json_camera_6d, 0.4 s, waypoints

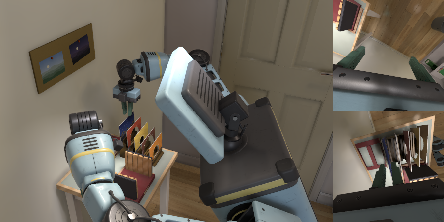R -176 5 1398, -3 85 52, 92 22 -32, 16. L -222 213 929, -3 85 53, -8 53 -84, 110. Base. Camera 1770, 3 -85 -53
{"right": {"position": [-0.176, 0.005, 1.398], "rotation": [0.386, -0.476, 0.790, 0.922, 0.223, -0.316], "gripper": 0.016}, "left": {"position": [-0.222, 0.213, 0.929], "rotation": [0.997, 0.063, -0.051, -0.077, 0.529, -0.845], "gripper": 0.110}, "base": [0.000, 0.000, 0.000]}

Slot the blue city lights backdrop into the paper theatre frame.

{"right": {"position": [-0.176, 0.036, 1.419], "rotation": [0.373, -0.480, 0.794, 0.927, 0.221, -0.302], "gripper": 0.016}, "left": {"position": [-0.222, 0.213, 0.929], "rotation": [0.997, 0.062, -0.051, -0.077, 0.529, -0.845], "gripper": 0.110}, "base": [0.000, 0.000, 0.000]}
